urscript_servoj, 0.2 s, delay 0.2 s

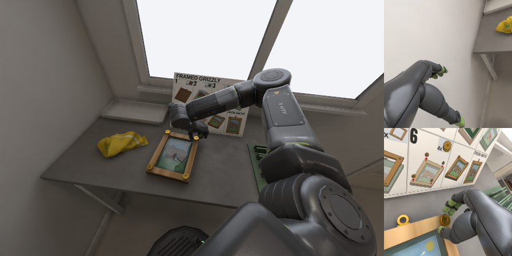R joints 107 51 -121 113 -108 100 -26, 423 -341 48, 0 0 -100, -5 -100 0, 31, tips 15 23 125, 24 70 125, 7 70 125, -10 40 66, -21 39 59. L joints 59 120 -19 124 114 -74 21, 298 407 348, 0 0 -100, -100 0 0, 96, tips 15 12 123, 21 -106 124, 4 -106 125, -13 -107 122, -28 -104 102. Torso joints 231. Base. Head -36 41. Camera 109 -49 541, 55 -45 -71, -59 -81 6
servoj([1.8714, 0.8940, -2.1062, 1.9644, -1.8852, 1.7530, -0.4497]) # right
rq_move(172) # right
set_thumb([0.015, 0.023, 0.125]) # right
set_index([0.024, 0.070, 0.125]) # right
set_middle([0.007, 0.070, 0.125]) # right
set_ring([-0.010, 0.040, 0.066]) # right
set_little([-0.021, 0.039, 0.059]) # right
servoj([1.0272, 2.0874, -0.3335, 2.1618, 1.9866, -1.2940, 0.3729]) # left
rq_move(0) # left
set_thumb([0.015, 0.012, 0.123]) # left
set_index([0.021, -0.106, 0.124]) # left
set_middle([0.004, -0.106, 0.125]) # left
set_ring([-0.013, -0.107, 0.122]) # left
set_little([-0.028, -0.104, 0.102]) # left
set_torso([0.231])
set_base([0.000, 0.000, 0.0000])
set_head([-0.6301, 0.7069])

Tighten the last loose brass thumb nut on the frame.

servoj([1.8715, 0.9014, -2.1086, 1.9679, -1.8899, 1.7516, -0.4522]) # right
rq_move(171) # right
set_base([0.000, 0.000, 0.0003])
